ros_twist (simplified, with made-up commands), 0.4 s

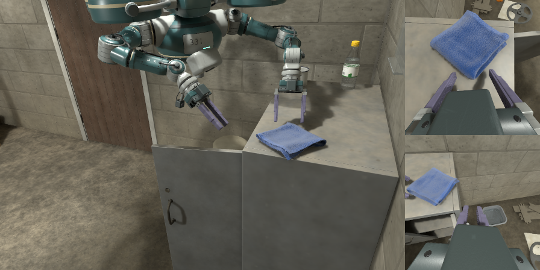R 480 -68 1008, 67 38 -64, 50 -87 0, 19. L 444 214 941, 41 -28 -87, -57 -82 0, 80. Camera 1237 -397 1435, -82 29 -49, 36 93 -7

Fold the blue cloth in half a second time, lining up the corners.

right_twist: {linear: {x: 0.000, y: 0.000, z: 0.000}, angular: {x: 0.00, y: 0.00, z: 0.00}}
right_gripper: {position: 0.019}
left_twist: {linear: {x: 0.009, y: -0.007, z: -0.049}, angular: {x: 0.00, y: 0.00, z: 0.00}}
left_gripper: {position: 0.080}
